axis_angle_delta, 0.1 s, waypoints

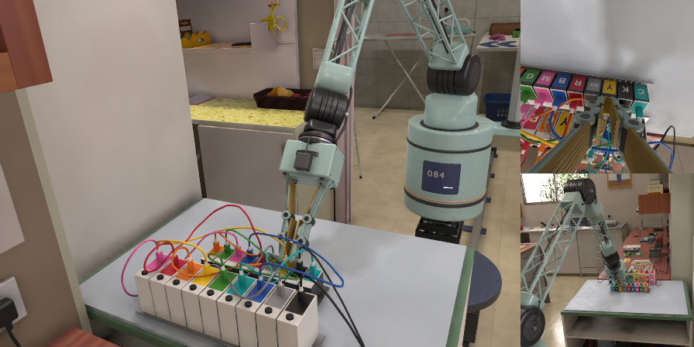R 970 -193 86, 65 0 -76, 0 100 0, 10. Base. Camera 1692 170 597, -80 -47 -38, -48 87 -7

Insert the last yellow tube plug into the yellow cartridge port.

rotation: -0.01 1.00 0.01 2.1; gripper: 1.5
base: -0.1 0.0 0.0
